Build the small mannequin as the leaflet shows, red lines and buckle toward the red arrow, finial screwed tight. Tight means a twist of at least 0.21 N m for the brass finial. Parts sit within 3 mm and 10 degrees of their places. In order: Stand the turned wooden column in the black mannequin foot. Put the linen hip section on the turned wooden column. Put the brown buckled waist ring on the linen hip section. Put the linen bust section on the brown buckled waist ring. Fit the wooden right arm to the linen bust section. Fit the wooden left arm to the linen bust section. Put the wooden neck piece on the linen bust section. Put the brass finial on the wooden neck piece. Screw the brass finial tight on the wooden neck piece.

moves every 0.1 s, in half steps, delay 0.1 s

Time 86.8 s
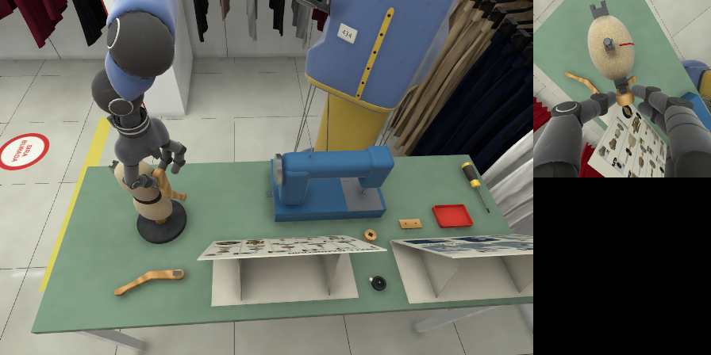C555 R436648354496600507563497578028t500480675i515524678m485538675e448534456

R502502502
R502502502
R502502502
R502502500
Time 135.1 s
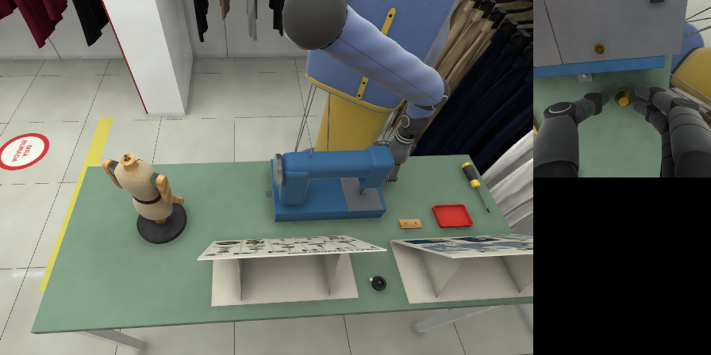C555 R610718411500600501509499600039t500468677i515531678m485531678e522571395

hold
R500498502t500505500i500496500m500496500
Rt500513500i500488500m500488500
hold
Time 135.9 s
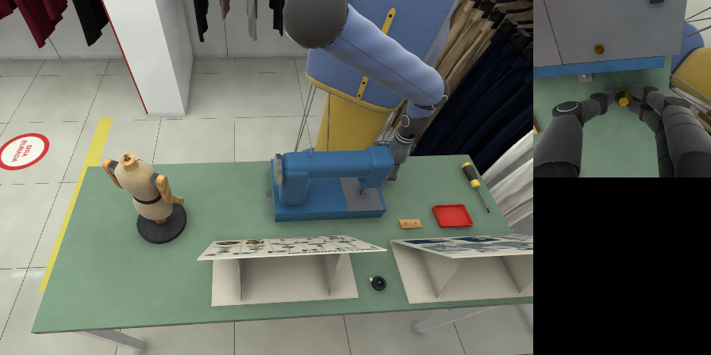C555 R610718411500600500509500600020t500477677i515521679m485520679e522570395

Rt500520492i500488495m500490495
Rt500514494i500490496m500491496
Rt500513495
Rt500514495i500488496m500489496
Rt500515494i500487495m500488496
Rt500516493i500486495m500487495
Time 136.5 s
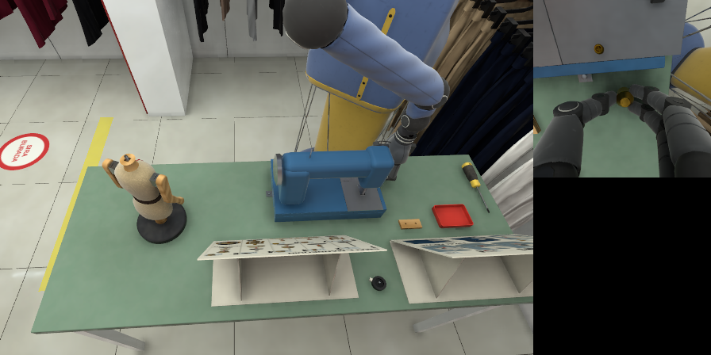C555 R610718411500600500509500600017t500481676i515521678m485520678e522570395

R500494502t500517493
R500478502
R500458502t500518493i500485495m500486495
R494436502500496500500t500518492
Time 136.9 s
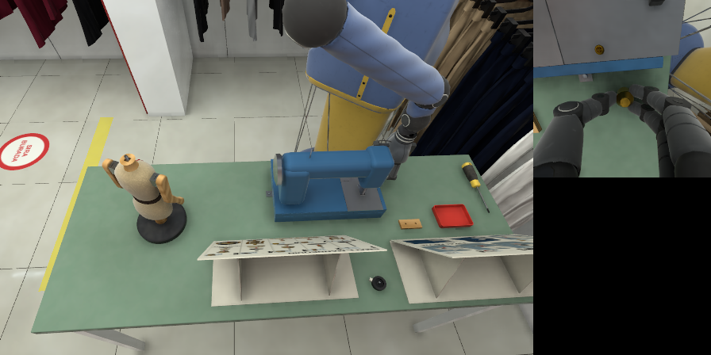C555 R610716411500600500509500600017t500481676i515521678m485520677e522569396

R486420505500494500500t500519492i500484494m500485495
R476406509500492500500t500520491i500483493m500484494
R469400512500490500500e446424545
R463396512500488500500e441420553
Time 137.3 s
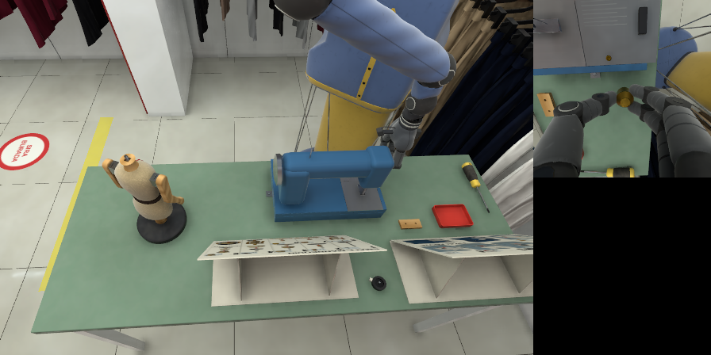C555 R606699411501600500505500600016t500481676i515521678m485520677e514557402

R459392514502486502500i500483494e435422557
R459394514502484502500e433428562
R459394512500484500500e432430570
R456396510502484500500e432434574
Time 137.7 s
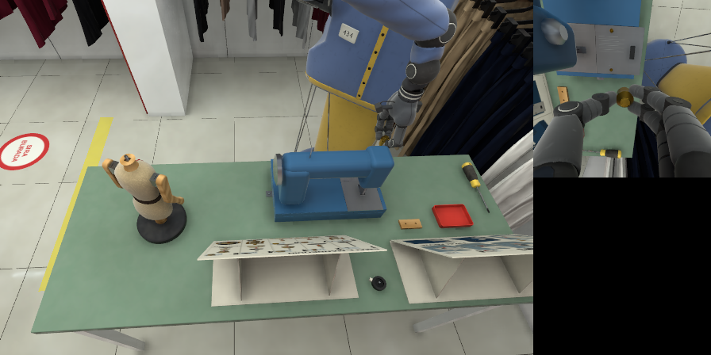C555 R597676414501600500494501600016t500481676i515520678m485520677e501539415

R450396507502484502500
R440402501502482502500
R432410498502480502500
R423420490502480502500
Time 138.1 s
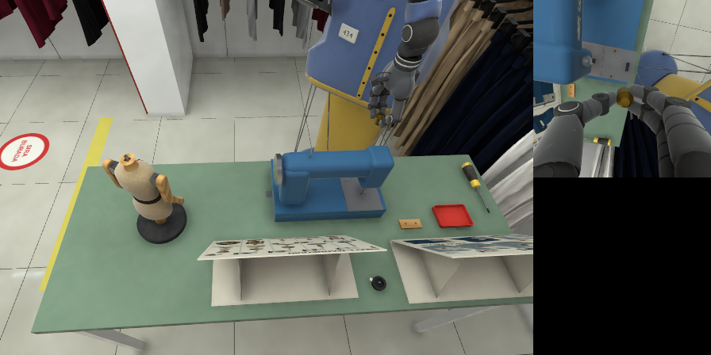C555 R587656416501600499483501599016t500481676i515520678m485520677e485525432

R415430484502482502500e423472588
R409440479502480502500e425478588
R405446475500480502500e428486584
R400454471500480502500e434494578
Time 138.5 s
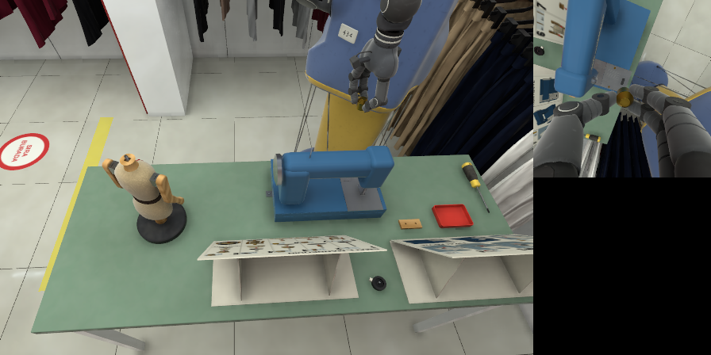C555 R566638413501600500466500594016t500481676i515520678m485520677e468519452

R398462469500478502500e442498573
R396468465500478502500e447500565
R398474463500478502500e455502558
R396478463500478502500e461506552
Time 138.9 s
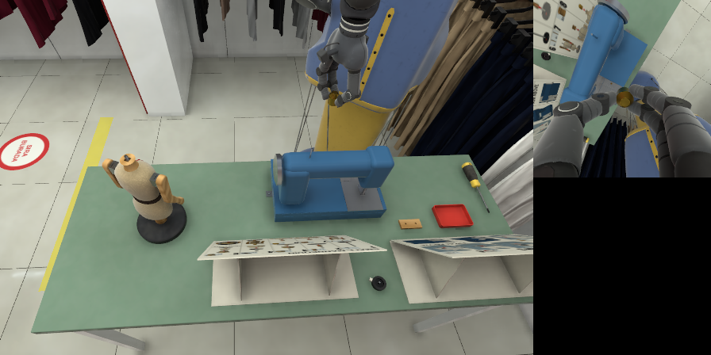C555 R543629407501600500451501587016t500481676i515520678m485520677e454518469

R396482463500478502500e464508548
R392486460500480502500e487484553
R394490460498480504500e499476548
R394490460498478504500e492490534
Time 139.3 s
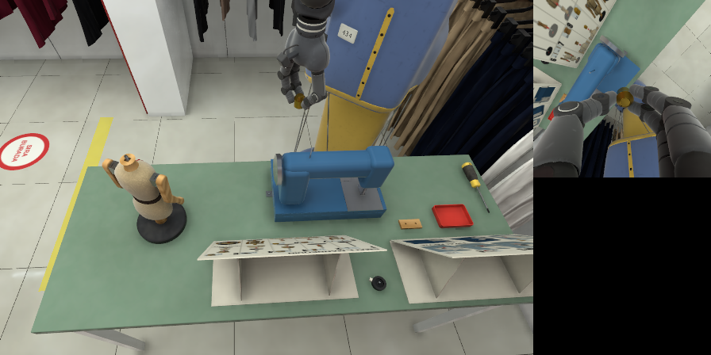C555 R522626400502600501439501579016t500481676i515520678m485520677e448518481

R394496458498478502500e485506521
R394498458498480502500e485510513
R392498458498480504500e488510507
R394498458498480504500e492508500
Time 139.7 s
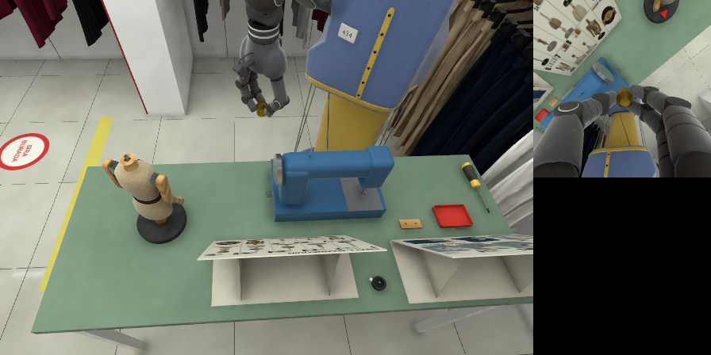C555 R495625390502600501426501567016t500481676i515520678m485520677e445517487

R394500458500482502500e494508496
R394500458500482502500
R394500458498482504500
R394498458498484504500
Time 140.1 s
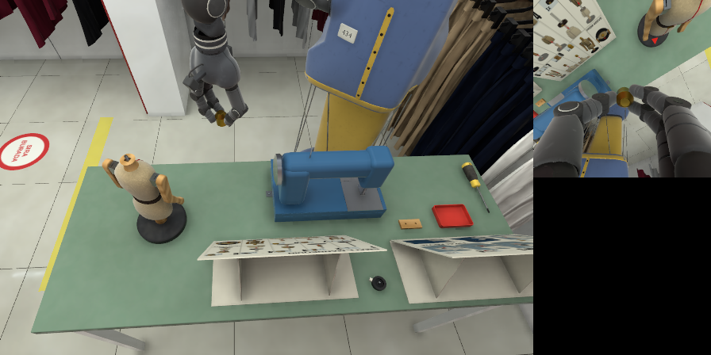C555 R471625381502600501417501555016t500481676i515520678m485520677e444519486

R392498458498484504500
R394498458498484504500e508508468
R398498459500486502500e512508463
R404498461500488502500
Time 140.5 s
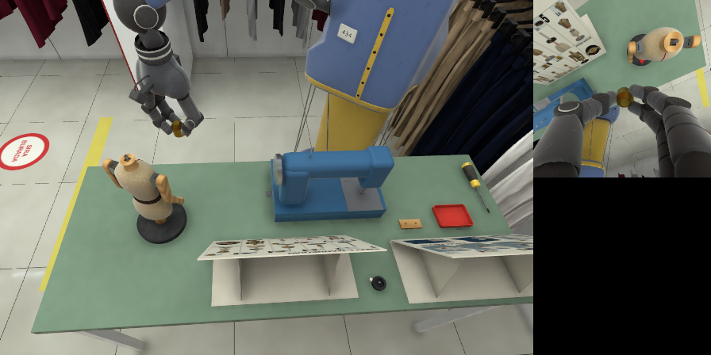C555 R447625372502600501410501544016t500481676i515520678m485520677e444521482

R410500465498490504500
R422500470498492504500
R435504475498492504500
R453512480498494504500
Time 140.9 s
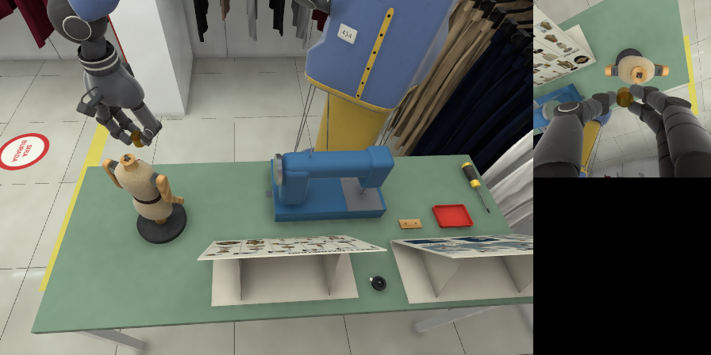C555 R427625365502600501407501537016t500481676i515520678m485520677e446523474

R467518486500496502500e493528472
R484520493500498502500e487530479
R498518498
R502506500
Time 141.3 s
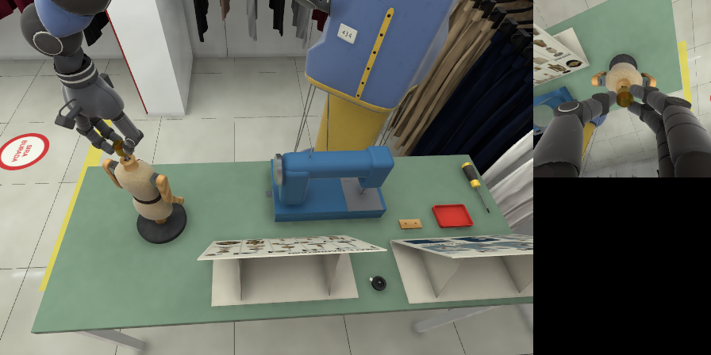C555 R419629361501600501406501534016t500481676i515520678m485520677e445528469

hold
hold
hold
hold
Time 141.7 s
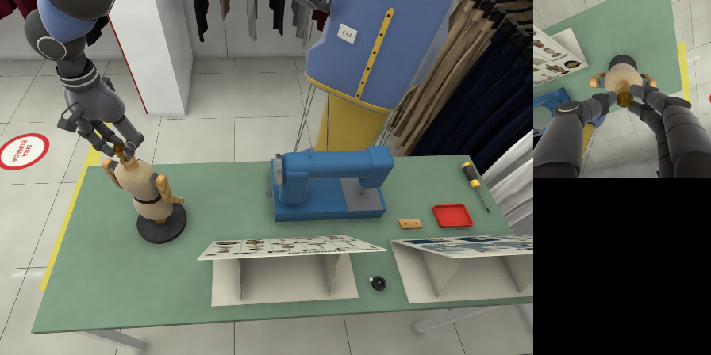C555 R418631361500600501406500534016t500481676i515520678m485520677e445528469

hold
R504496502
R506496502
hold
Rt500519492i500482493m500483494
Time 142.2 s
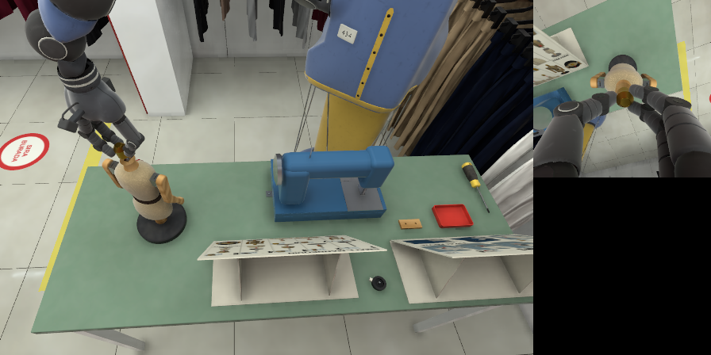C555 R419631361500600500406500534016t500481676i515520678m485520677e444528469

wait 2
R504498502500500502500
R506500504500500506500
R506502504500500506500
R504502502500500504500
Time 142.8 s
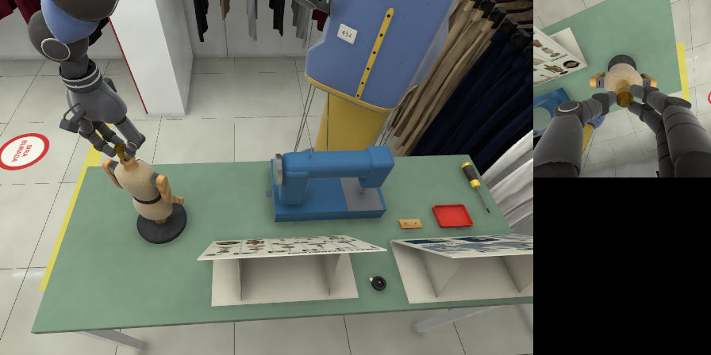C555 R419632361499600501406499534016t500481676i515520678m485520677e445528470

R502502500
R502504500
R504504502
R504504502
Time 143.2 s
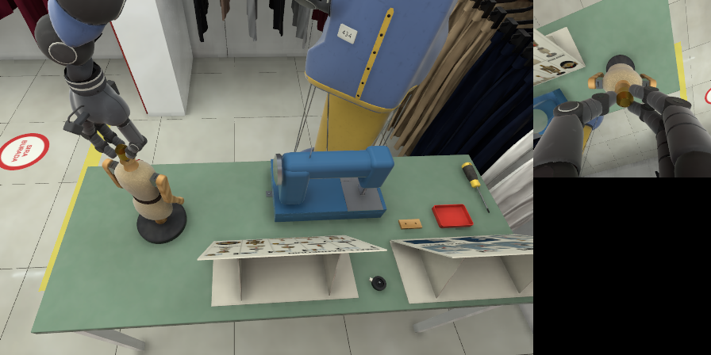C555 R419633361497600501406497534016t500481676i515520678m485520677e445528469

R504502502
R504502502
hold
R502500500
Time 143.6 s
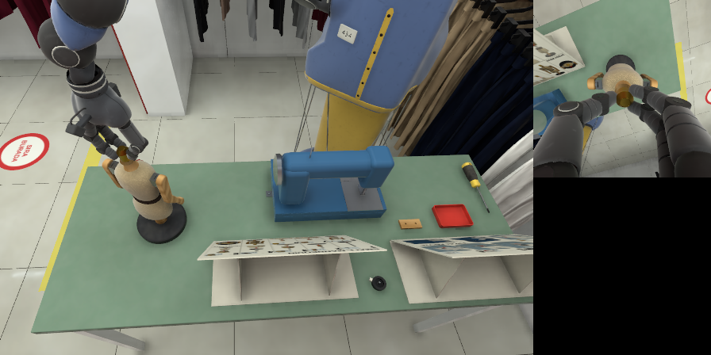C555 R419634362497600501406497534016t500481676i515520678m485520677e444529470

R502500500
R504500502
R504496502
hold
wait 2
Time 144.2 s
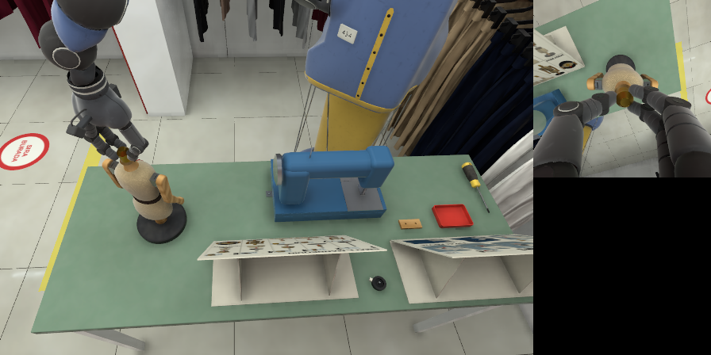C555 R419635362497600501406497534016t500481676i515520678m485520678e444529470

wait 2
R500496500500502498500
R498496500500510496500
R500496500498544498500
R500496500498582500500
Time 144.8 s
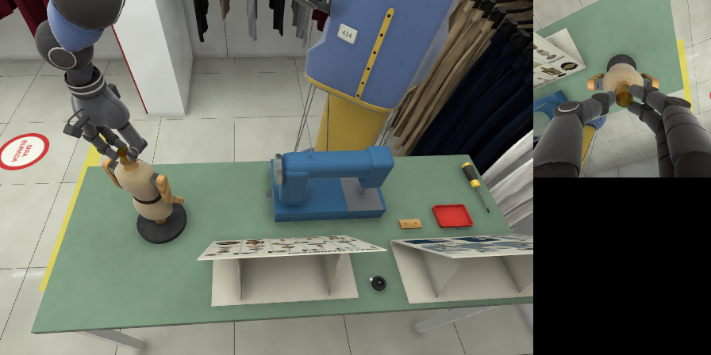C555 R419635362499600501409499541016t500481676i515520677m485519677e443530469

R500496500498598500500
R500498500498598500500t500519492i500484494m500485494
R500496500500598500500
R500496500500598500500e487528487
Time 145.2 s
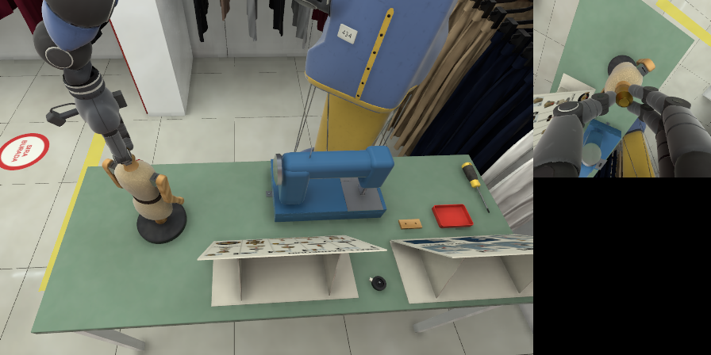C555 R418635361499600500451500587016t500480676i515519677m485519677e438536470

R500496500500596500500
R500496502498596502500
R500496502498596502500e488526493
R500496502500594500500e495516490
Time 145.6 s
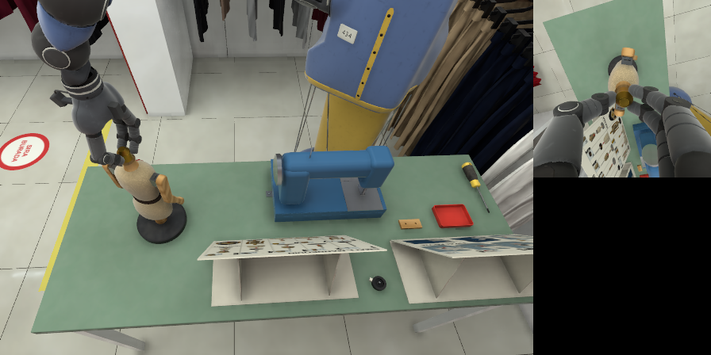C555 R418635361499600500533500594016t500480676i515519677m485519677e434541470

R502496502500592500500e498510492
R502498504500592500500e500506494
R502496504500592500500e500508494
R502496504500594502500e500506494
